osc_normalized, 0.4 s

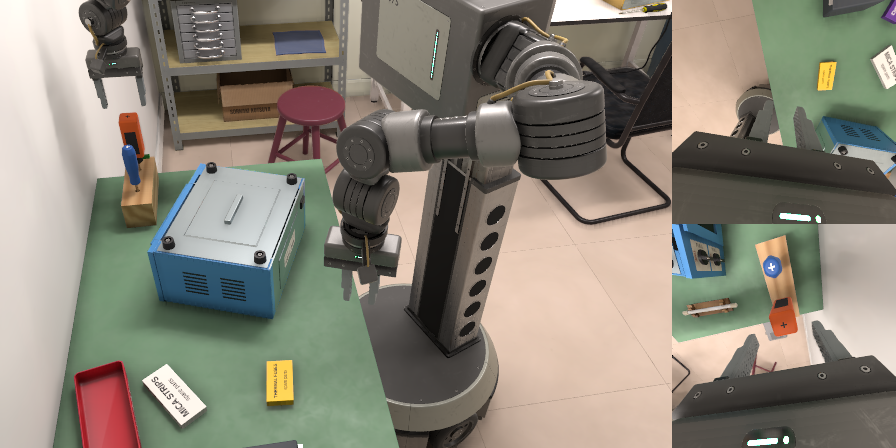R 609 -425 268, 0 0 -100, 93 -38 0, 75. L 470 350 273, 0 0 -100, 73 -69 0, 30. Base. Camera 878 906 1040, -40 -63 -67, -85 53 2

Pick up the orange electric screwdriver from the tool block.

[-0.002, 0.000, -0.338, -0.016, -0.013, 0.014, -0.36, 0.000, 0.000, 0.000, 0.000, 0.000, 0.000, 0.46, 0.000, 0.000, 0.000]
